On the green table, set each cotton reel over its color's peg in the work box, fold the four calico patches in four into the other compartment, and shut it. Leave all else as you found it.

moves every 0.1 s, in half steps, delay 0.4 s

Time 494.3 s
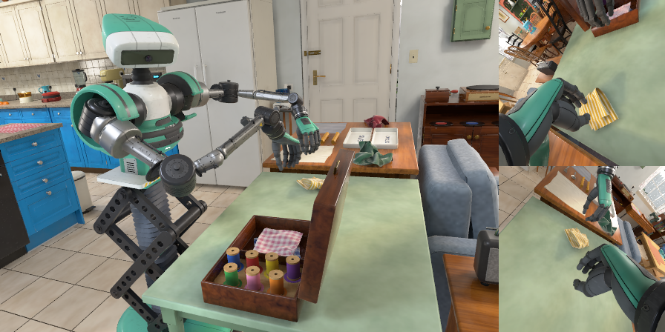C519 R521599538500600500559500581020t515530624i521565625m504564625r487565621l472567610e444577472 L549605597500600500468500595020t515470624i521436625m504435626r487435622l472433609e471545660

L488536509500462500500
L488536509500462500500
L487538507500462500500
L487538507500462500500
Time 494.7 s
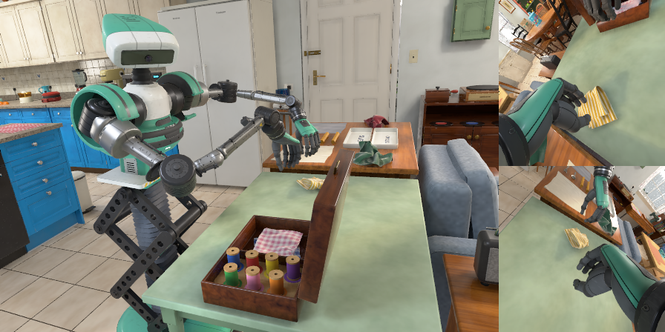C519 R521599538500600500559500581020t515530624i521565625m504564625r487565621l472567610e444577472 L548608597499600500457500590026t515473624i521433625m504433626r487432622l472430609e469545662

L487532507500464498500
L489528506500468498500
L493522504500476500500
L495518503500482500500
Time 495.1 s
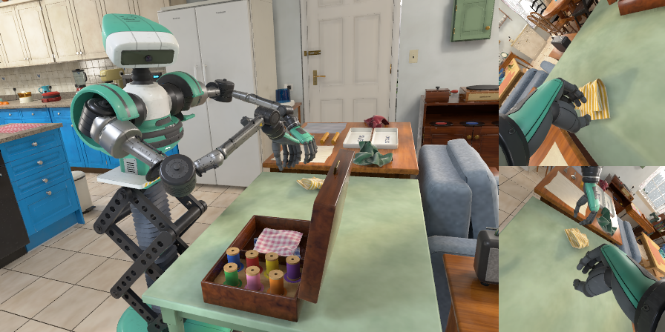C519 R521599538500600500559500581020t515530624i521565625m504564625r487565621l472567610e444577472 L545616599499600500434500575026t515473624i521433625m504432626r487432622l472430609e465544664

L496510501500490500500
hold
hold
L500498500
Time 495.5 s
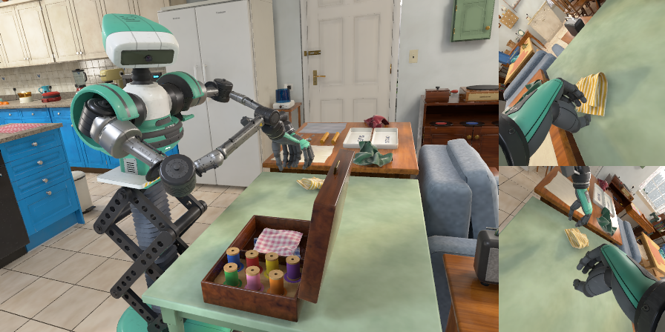C519 R521599538500600500559500581020t515530624i521565625m504564625r487565621l472567610e444577472 L543622600500600500419500558026t515473624i521433625m504432626r487432622l472430609e463543665

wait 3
L502500498500492500500
L501500496500482498500
L501502494500474498500
L501504494502468498500
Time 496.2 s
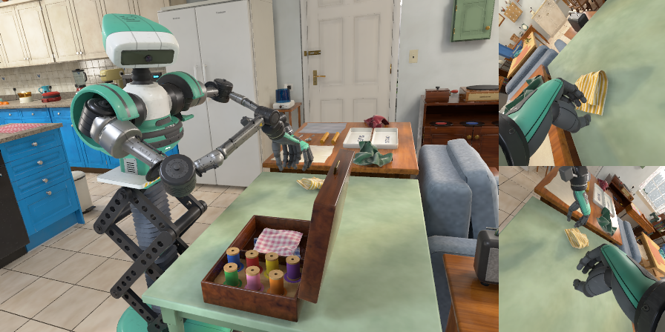C519 R521599538500600500559500581020t515530624i521565625m504564625r487565621l472567610e444577472 L543624600500600500416500555026t515473624i521433625m504432626r487432622l472430609e463543665

L502504491501464496500
L502502491499464496500
L503502493499464496500
L502504491499464496500
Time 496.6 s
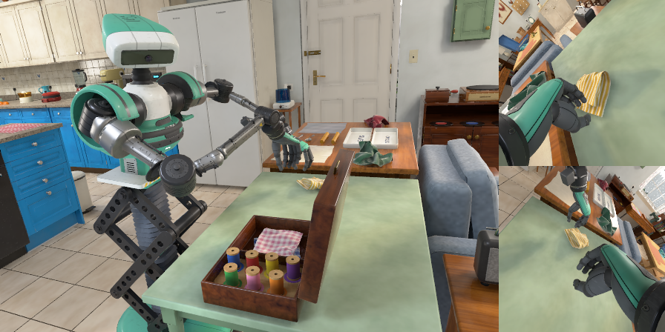C519 R521599538500600500559500581020t515530624i521565625m504564625r487565621l472567610e444577472 L543624600501600499411501545026t515473624i521433625m504432626r487432622l472430609e463544665

L504504491499464496500e521510485
L504502491499464496500
L504500491501462496500
L500504492501462496500
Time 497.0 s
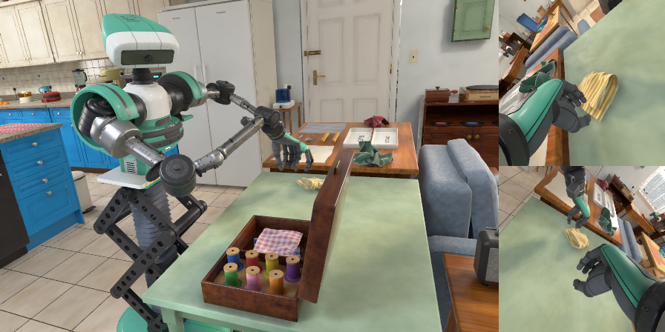C519 R521599538500600500559500581020t515530624i521565625m504564625r487565621l472567610e444577472 L544625598503600500402503521026t515473624i521433625m504432626r487432622l472430609e465546664

L502506491499464496500
L502510491499464496500
L504516489501464496500
L503522487501468496500
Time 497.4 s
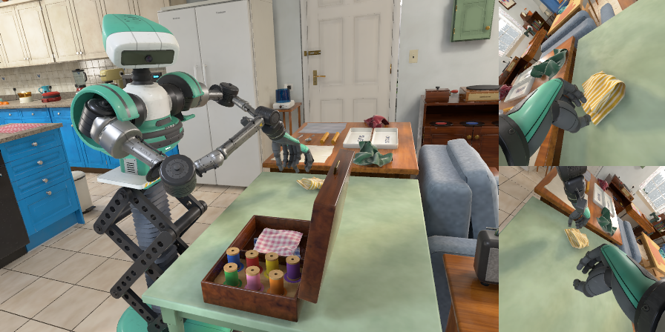C519 R521599538500600500559500581020t515530624i521565625m504564625r487565621l472567610e444577471 L545625596506600501400506494026t515473624i521433625m504432626r487432622l472430609e470549660

L502530491502476498500
L501532496502486500500
L500528498
L500520500500498500500
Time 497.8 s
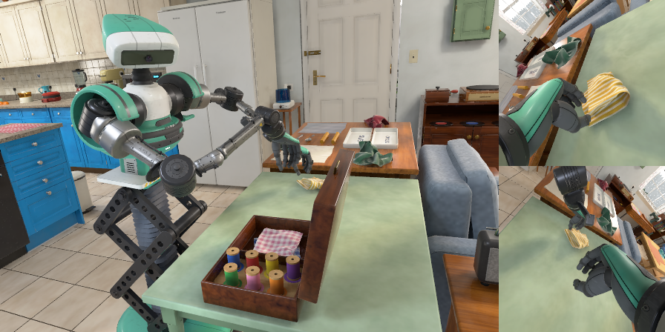C519 R521599538500600500559500581020t515530624i521565625m504564625r487565621l472567610e444577471 L545627595509600503406509468026t515473624i521433625m504432626r487432622l472430609e475554655

hold
L500504500
hold
hold
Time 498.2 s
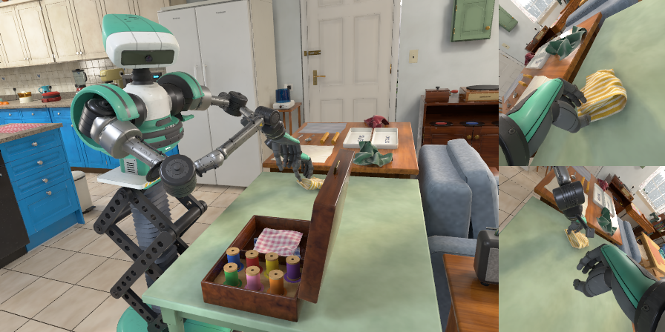C519 R521599538500600500559500581020t515530624i521565625m504564625r487565621l472567610e444577471 L546634593509599505410510457026t515473624i521433625m504432626r487432622l472430609e478558650

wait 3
Lt500495500i500505500m500506500r500506499l500505500
hold
Li500506500m500506500r500506500l500505500
Lt500496501i500506500m500506500r500505500l500505500
Li500506500m500506500r500505500l500505500
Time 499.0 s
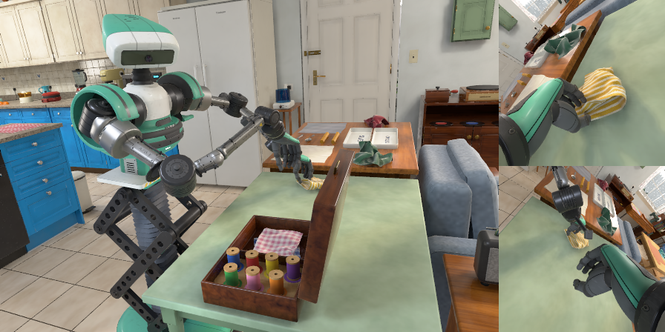C519 R521599538500600500559500581020t515530624i521565625m504564625r487565621l472567610e444577471 L546635593509599504411510457026t515473624i521433626m504433626r487432622l472430609e479559650

Lt500495500i500506500m500506500r500505500l500505500
Lt500493499i500506499m500506499r500505500l500505500
Lt500493499i500506499m500506499r500505500l500505500
Li500505500m500506500r500505500l500506500
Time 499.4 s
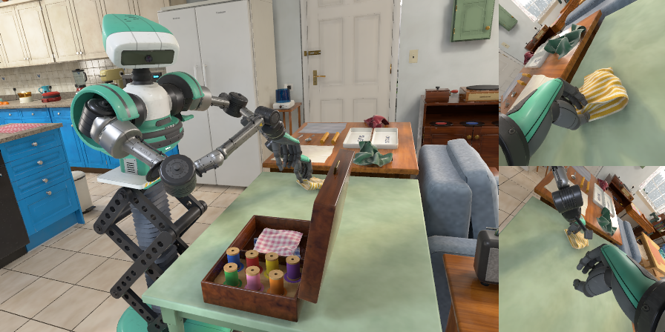C519 R521599538500600500559500581020t515530624i521565625m504564625r487565621l472567610e444577471 L546635593509599504411510457012t515468625i521441626m504441626r487440622l472438609e479559650

Lt500496500i500504500m500505500r500505500l500506500
Lt500495500i499506499m500504500r500506500l500506500
Lt500493499
Lt501494499i499504499
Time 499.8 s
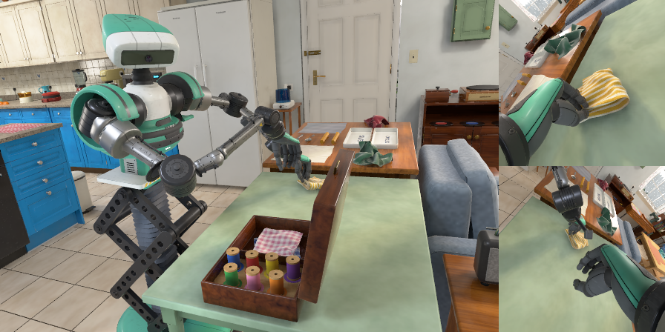C519 R521599538500600500559500581020t515530624i521565625m504564625r487565621l472567610e444577471 L546635593509599504411510457000t515461625i521447625m504449625r487447622l472444609e479559650

Lt501490497i500506498m501504498
Lt502486495i499508497m501505497
Lt502485495i499509497
hold
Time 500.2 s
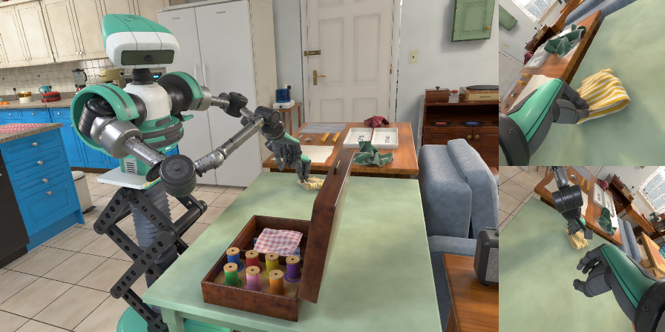C519 R521599538500600500559500581020t515530624i521565625m504564625r487565621l472567610e444577471 L546635593509599504411510457000t514461626i521449626m504451627r487453622l472451609e479559650

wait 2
L500500500498500502500
L500498500
L500496500497500505500
L500496500
L500496500497500505500
hold
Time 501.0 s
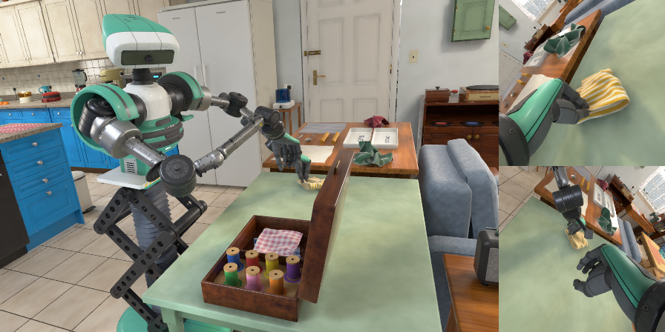C519 R521599538500600500559500581020t515530624i521565625m504564625r487565621l472567610e444577471 L546635593508600504410509456000t515461625i522449626m504452626r487453622l472451609e479559650

hold
L500500500
hold
hold
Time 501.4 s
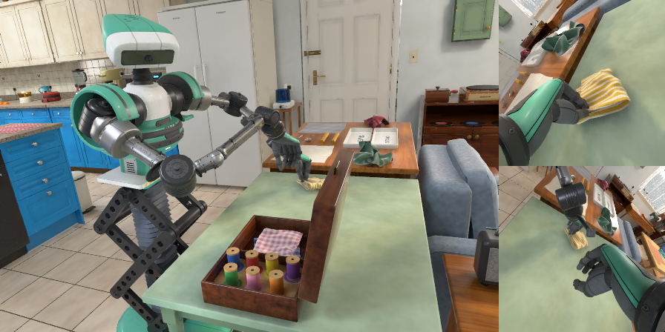C519 R521599538500600500559500581020t515530624i521565625m504564625r487565621l472567610e444577471 L546634593505600502410506456000t515461625i522449626m504452626r487453622l472451609e478558651

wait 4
L502486498500502502500
L503474497499504504500
L503468497497506505500
L503468497497504505500
L503468495499504504500
L503470495499504504500
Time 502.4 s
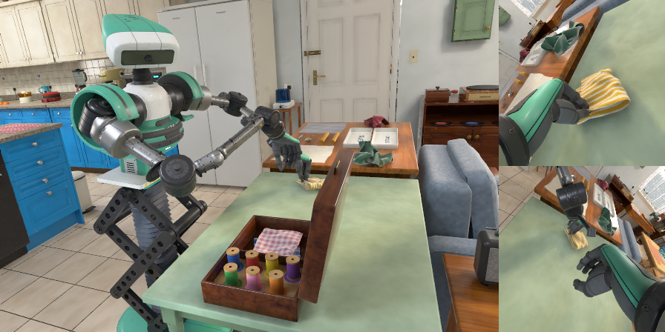C519 R521599538500600500559500581020t515530624i521565625m504564625r487565621l472567610e444577471 L546634593505600502410505457000t515461625i522449626m504452626r487453622l472451609e478558651

L502480498498504502500
hold
hold
hold
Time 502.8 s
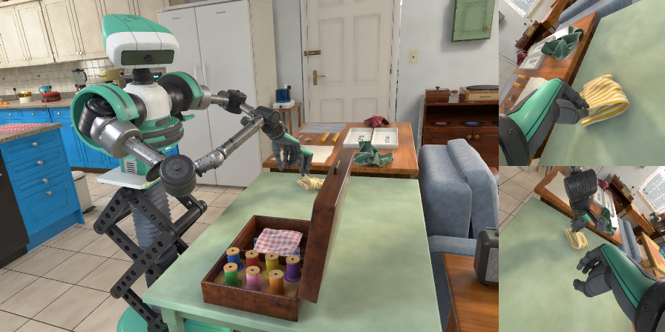C519 R521599538500600500559500581020t515530624i521565625m504564625r487565621l472567610e444577471 L547627592501600500408501460000t515461625i522449626m504452626r487453622l472451609e478555652

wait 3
R492498493500502500500 L501484496500504500500
R487498486500504500500 L504468489500508500500
R479498478500504500500 L506448482500512500500
R474500473500506500500 L506438478500514500500
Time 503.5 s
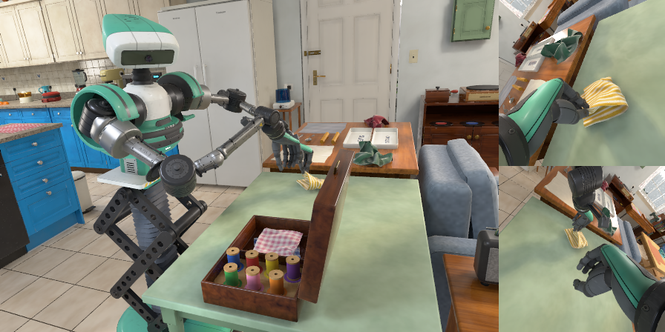C519 R521599538500600500559500581020t515530624i521565625m504564625r487565621l472567610e444577471 L547625592500600500408500461000t514461625i522449626m504452626r487453622l472451609e478554652

R473500469500506500500 L506432478500516500500
R473500471500506500500 L506432478500516500500e504478501
R473498471500506502500 L505432476500518500500
R473498471500506502500 L503432477500520500500
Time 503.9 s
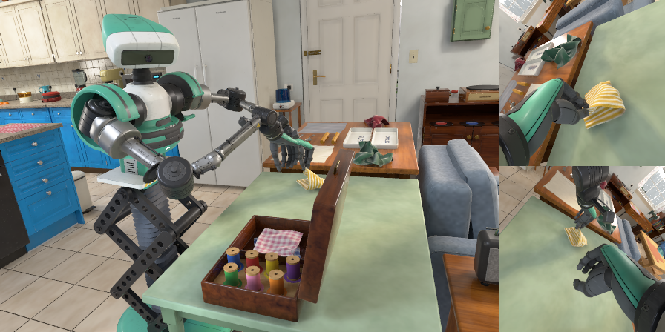C519 R518598535500600500561500579020t515530624i521565625m504564625r487565621l472567610e442578469 L548619590500600500406500466000t514461625i522449626m504452626r487453622l472451609e478553653

R473498471500506500500 L501434475500522500500
R473500471500506500500e473500471 L500434473500524500500
R473498471500506500500 L498434472500526500500
R473498471500506500500 L494436473500528500500
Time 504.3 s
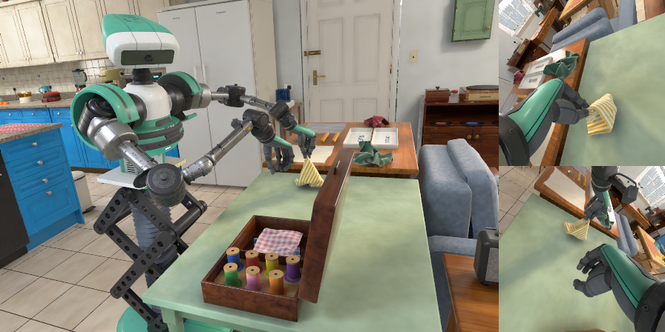C519 R513598529500600500564500576020t515530624i521565625m504564625r487565621l472567610e437581463 L549605585501600500403500478000t514461625i522449626m504452626r487453622l472451609e479549653

R473498471500506500500 L492442471498528500500
R473498471500506502500 L492444473498528500500
R473500471500506502500 L492446473500528502500
R473498471500506500500 L492448471500528500500
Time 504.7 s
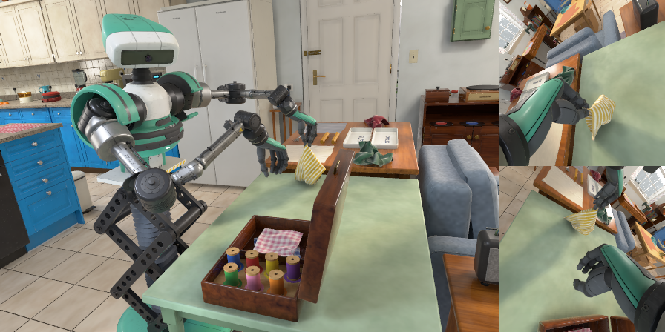C519 R507598523500600500568500573020t515530624i521565625m504564625r487565621l472567610e431581457 L549591580501600500400501495000t514461625i522449626m504452626r487453622l472451609e479546653

R473498471498506500500 L489454468500528500500
R473498471498506500500 L489460468500530500500
R475498470500506502500 L489468466498530500500
R475500470500506502500 L488474462498528500500
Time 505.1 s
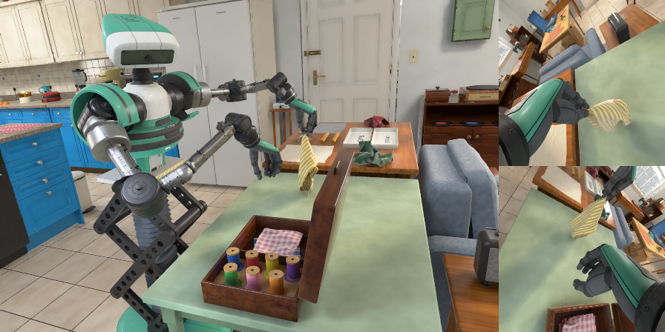C519 R502598517500600500571500570020t515530624i521565625m504564625r487565621l472567610e424582452 L548579574500600500401500515000t514461625i522449626m504452626r487453622l472451609e480544652

R475498470 L485478460500528500500e513492485
R473498471498506500500 L485484458500528500500
R473498469498506502500 L485488456500528500500
R475498469498506502500 L484494454500528500500
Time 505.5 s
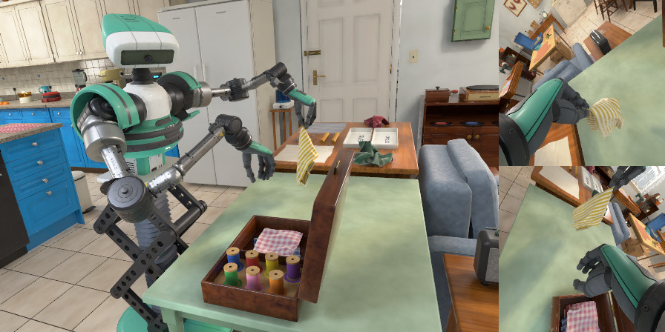C519 R496597510500600500574500567020t515530624i521565625m504564625r487565621l472567610e418582447 L545571567500600500407500536000t514461625i522449626m504451626r487453622l472451609e483543650

R475498470498506502500 L484496454498528500500
R475498470500506502500 L482498455498528500500
R475500470500506502500 L482498455500528500500
R477498468498506502500 L482498453500528500500
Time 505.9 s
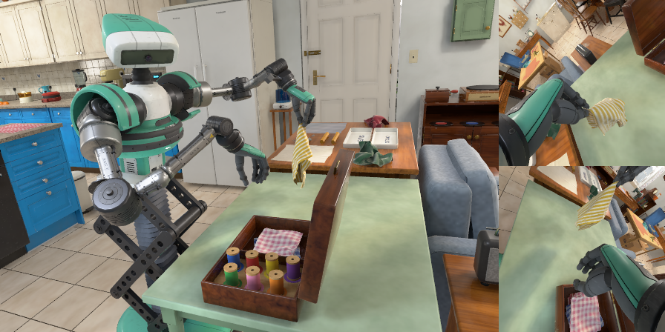C519 R491597504499600499577501564020t515530624i521565625m504564625r487565621l472567610e411581443 L542567559500600500416500554000t514461625i522450626m504451626r487453622l472451609e486542646

R475498470498506502500 L483498450500528500500
R475498470498506502500 L483498450498528500500
R475500470498506502500 L483498448498528500500e518498468
R475498469498506502500 L481500449500528500500
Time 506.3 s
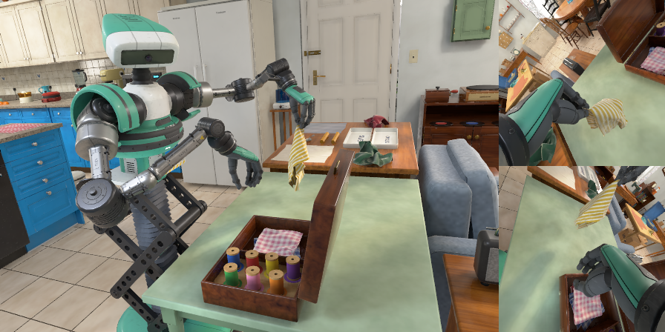C519 R486597497498600499580502561020t515530624i521565625m504564625r487565621l472567610e404579439 L539566549500600500429500570000t513461625i522450626m504451626r487453622l472451609e489543641

R475498469498506502500 L480500445500528500500
R477498468498506502500 L479500441500530500500
R477500470498506502500 L477500439500530500500
R475498469498506502500 L477502438498528500500
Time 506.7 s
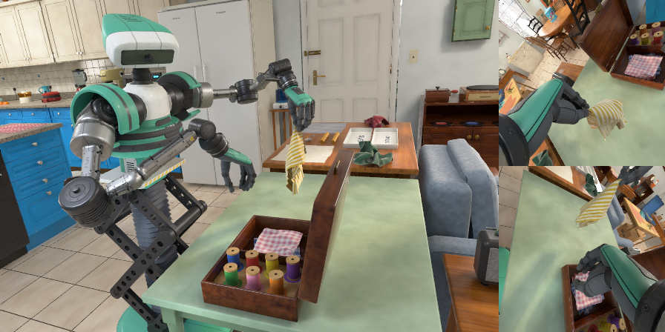C519 R480597491496600498582504557020t515530624i521565625m504564625r487565621l472567610e396576436 L535566538499600499445500584000t513461625i522450626m504451626r487453622l472451609e493544634

R475498469498506502500 L476502436498528498500
R475498470498506502500 L476502436500528498500
R478498472498504502500 L479502439500526500500
R481498476498504502500 L480502445500522500500
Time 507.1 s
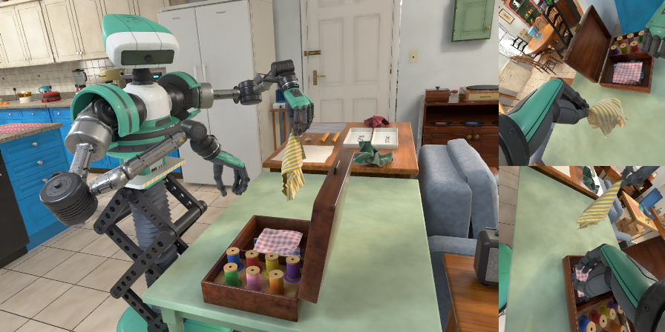C519 R475597484495600497585506553020t515530624i521565625m504564625r487565621l472567610e389572433 L531566526499600500464500593000t513461625i522450626m504451626r487453622l472451609e497544625

R486498481498504502500 L485502456500518500500e504494460
R489500488 L489500470500512500500
R492500493 L495498485498506500500
R498500498500502500500
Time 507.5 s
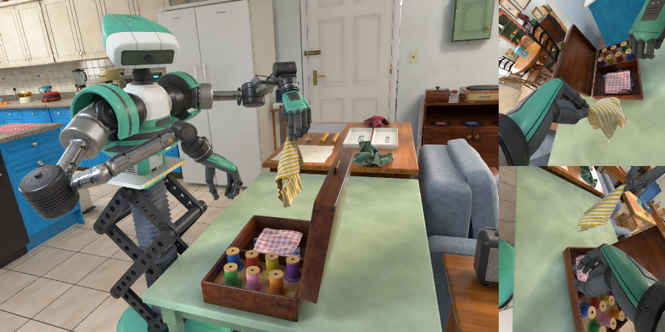C519 R470596478493600497586508550020t515530624i521565625m504564625r487565621l472567610e381565430 L526567513500600500484500599000t513461625i522450626m504451626r487453622l472451609e500545613

R500498500
hold
hold
hold
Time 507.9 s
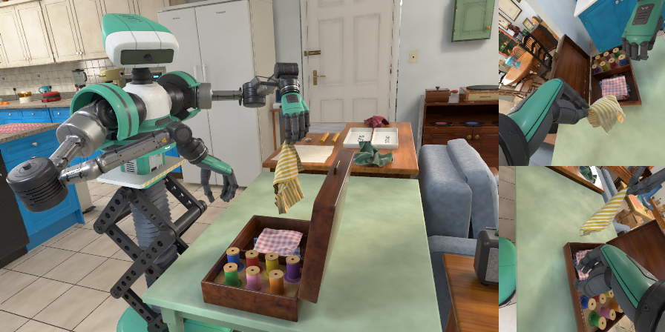C519 R468596475492600496587509548020t515530624i521565625m504564625r487565621l472567610e377560429 L524567505499600500493500600000t513461625i522450626m504451626r487453622l472451609e501544606

hold
hold
hold
hold
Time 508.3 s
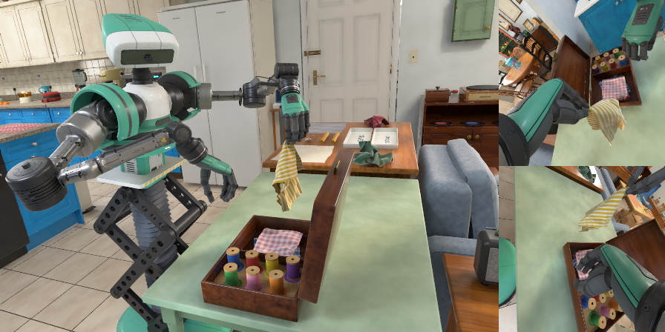C519 R468596475492600496588509547020t515530624i521565625m504564625r487565621l472567610e376560429 L524567506499600500493500600000t513461625i522450626m504451626r487453622l472451609e501545606

hold
hold
hold
hold
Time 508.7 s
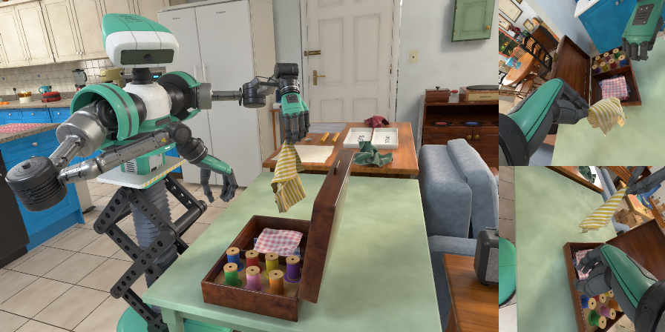C519 R468596475492600496588509547020t515530624i521565625m504564625r487565621l472567610e376560429 L524567506499600500493500600000t513461625i522450626m504451626r487453622l472451609e501545606

hold
hold
hold
hold
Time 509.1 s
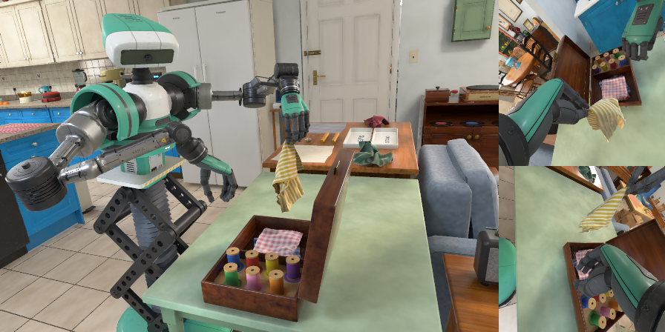C519 R468596475492600496588509547020t515530624i521565625m504564625r487565621l472567610e376560429 L524567506499600500493500600000t513461625i522450626m504451626r487453622l472451609e501545606

hold
hold
hold
hold
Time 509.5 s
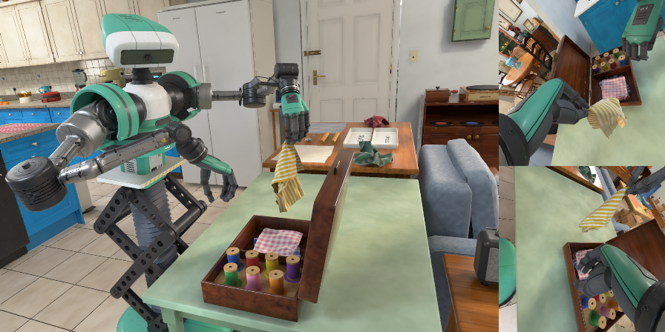C519 R468596475492600496588509547020t515530624i521565625m504564625r487565621l472567610e376560429 L524567506499600500493500600000t513461625i522450626m504451626r487453622l472451609e501545606

hold
hold
R503500503t500498500i500501500m500502500r500502500l500502500 L499506504500494500500
R506500509t500492500i500507500m500507500r500508500l500508500 L496514509500488500500
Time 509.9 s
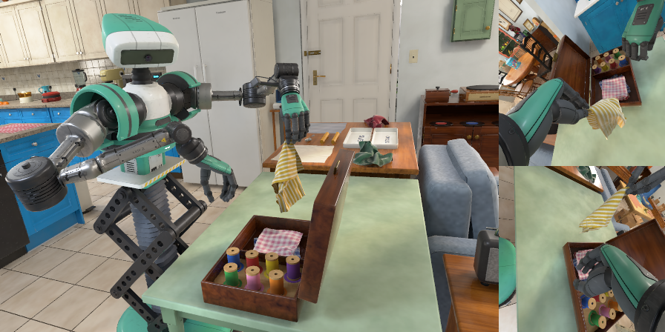C519 R468596475492600496588509547020t515530624i521565625m504564625r487565621l472567610e376560429 L524567506499600500493500600000t513461625i522450626m504451626r487453622l472451609e501545606

R509502514t500492500m500507500 L495524513500480500500
R510502518m500505500 L495530515502474500500
R512502520500502498500 L494534518502472500500
R513502522 L492536522500474500500
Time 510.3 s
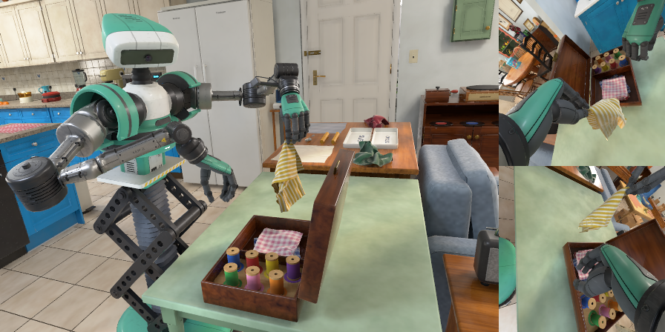C519 R468596475492600496588509547021t515529624i521565625m504565625r487565621l472567610e377561429 L524568506499600500492500600000t513461625i522450626m504451626r487453622l472451609e501545607

R513502522 L494540530500478500500
R512502520502502500500 L497540535500482500500
R512502520 L500538541500488500500
R512502520 L501540543500494500500
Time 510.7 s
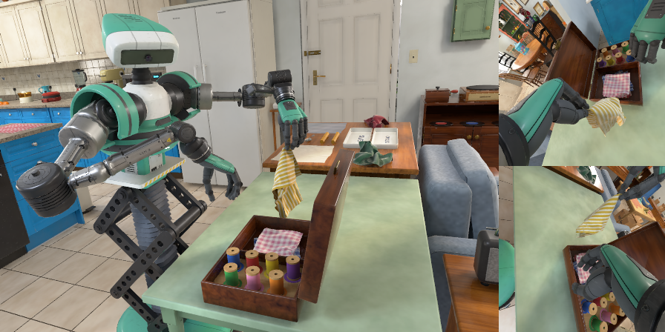C519 R470597479493600496588508547035t515522624i521572625m504572625r487572621l472574610e381565430 L523574509500600500475500597000t513461625i522450626m504451626r487453622l472451609e500547612

R512502520500500498500 L501538543500496500500
R512502520 L501538543502494500500
R510502520502502498500 L501538543
R512504520 L501538543500496500500e482502543
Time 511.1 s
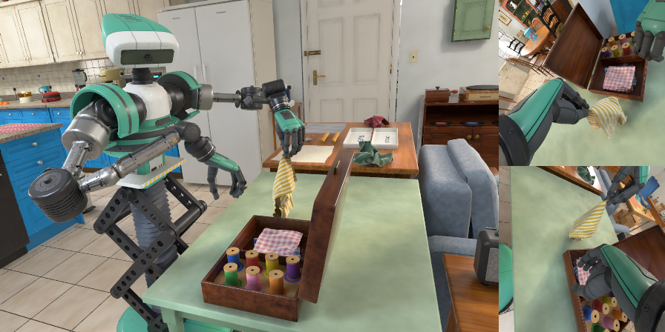C519 R473597483493600497588508546035t515521624i521572625m504572625r487572621l472574610e385570432 L522582516500600500462500593000t513461625i522450626m504451626r487453622l472451609e497550620

R512504520 L501538543500494500500
R512504520500502498500 L501536543500494500500
R512502520 L501538543500496500500
R512504520 L503538542500496500500
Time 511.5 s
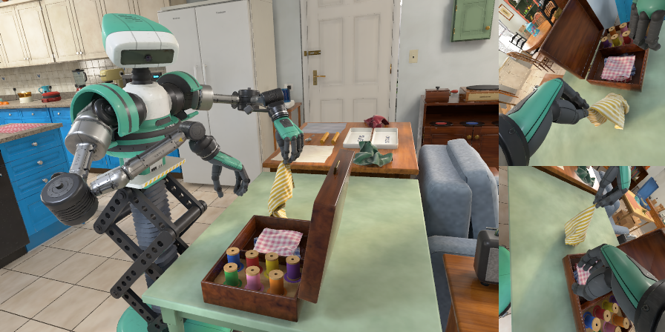C519 R476598487494600497589507545035t515521624i521572625m504572625r487572621l472574610e390573434 L522590525500600500459500591000t513461625i522450626m504451626r487453622l472451609e494553629

R512504520502502498500 L501536543500494500500
R512504520 L501536545500494500500
R512504518 L501536545500496500500
R512506518 L502534547500496502500
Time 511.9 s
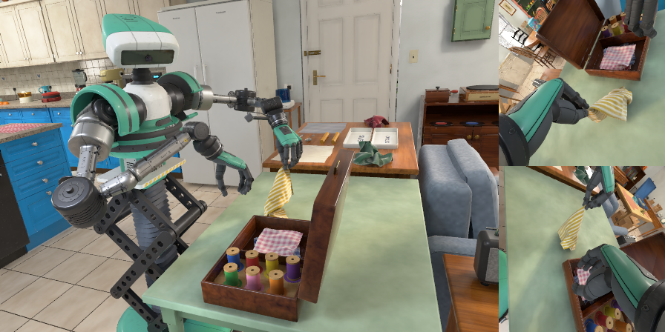C519 R478599491495600498589506545035t515521624i521572625m504572625r487572621l472574610e394576436 L522598534500600500456500590000t513461625i522450626m504451626r487453622l472451609e489554638

R512506518500502498500 L502532547500496502500
R514506519 L502532547502496500500
R512506520502502498500 L502530547502496500500
R512506520502502498500 L502530549500496500500
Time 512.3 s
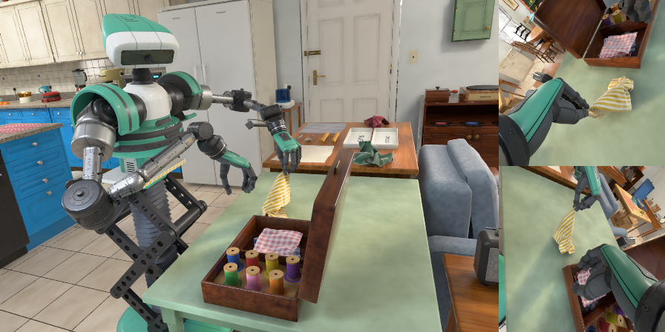C519 R481600495496600498590505544035t515521624i521572625m504572625r487572621l472574610e398579438 L523606543500600499453501588000t513461625i522450626m504451626r487453622l472451609e484554645

R512506518 L502530549500496500500
R512506518500502498500 L502530549500496500500
R514506517502502498500 L502528549500496500500
R514506517502502498500 L503528551
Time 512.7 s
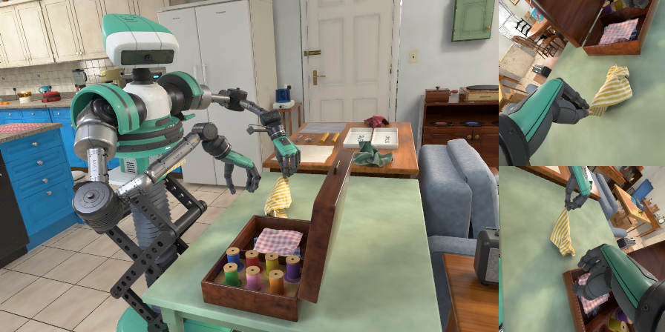C519 R484601500497600499590503543035t515521624i521572625m504572625r487572621l472574610e402581440 L523613553500600500450500587000t513460625i522450626m504451626r487453622l472451609e479553651

R512506518 L503530551500496500500
R512506518500502498500 L502530549
R512506518 L501528545500496500500
R512504516 L502522538
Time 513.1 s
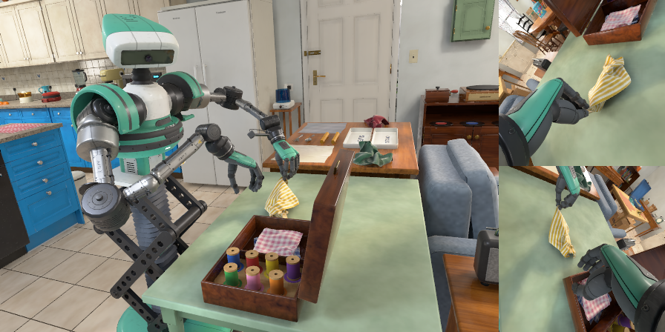C519 R487603503498600499591502542035t515521624i521572625m504572625r487572621l472574610e405584443 L524619563500600500447500585000t514460625i522450626m504451626r487453622l472451609e473551657

R506504511502500498500 L500518531
R504504507 L501512522500498500500
R503502503 L501506512
R502500502500502500500
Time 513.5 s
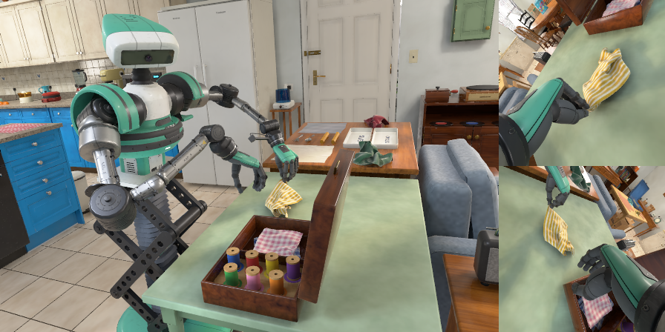C519 R489604507499600499591501540035t515521624i521572625m504572625r487572621l472574610e408585446 L524625573500600500445500584000t514460625i522450626m504451626r487453622l472451609e469549661

hold
hold
hold
hold
